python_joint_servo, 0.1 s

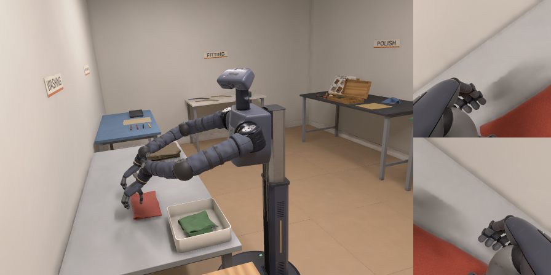R joints 72 35 -87 71 60 -46 38, 686 -195 79, -4 7 -100, 99 14 -3, 52, tips 15 13 124, 21 80 125, 4 80 125, -13 80 121, -28 82 109. L joints 75 11 -94 69 43 -65 81, 657 4 80, -1 -7 -100, -99 -15 2, 51, tips 15 -14 124, 21 -80 125, 4 -80 126, -13 -80 121, -27 -82 109. Torso joints 731. Base. Camera 421 1456 835, -11 -95 -29, -99 14 -8
right.servo_j([1.251, 0.619, -1.518, 1.235, 1.053, -0.800, 0.667])
right.gripper.move(0.052)
right.move_thumb(0.015, 0.013, 0.124)
right.move_index(0.021, 0.080, 0.125)
right.move_middle(0.004, 0.080, 0.125)
right.move_ring(-0.013, 0.080, 0.121)
right.move_little(-0.028, 0.082, 0.109)
left.servo_j([1.304, 0.195, -1.645, 1.209, 0.753, -1.129, 1.418])
left.gripper.move(0.051)
left.move_thumb(0.015, -0.014, 0.124)
left.move_index(0.021, -0.080, 0.125)
left.move_middle(0.004, -0.080, 0.126)
left.move_ring(-0.013, -0.080, 0.121)
left.move_little(-0.027, -0.082, 0.109)
torso.move(0.731)
base.move(0.000, 0.000, 0.000)

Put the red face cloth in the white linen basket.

right.servo_j([1.277, 0.678, -1.505, 1.345, 1.030, -0.840, 0.714])
right.move_thumb(0.015, 0.014, 0.124)
right.move_little(-0.028, 0.083, 0.109)
left.servo_j([1.350, 0.228, -1.655, 1.316, 0.757, -1.183, 1.469])
left.gripper.move(0.052)
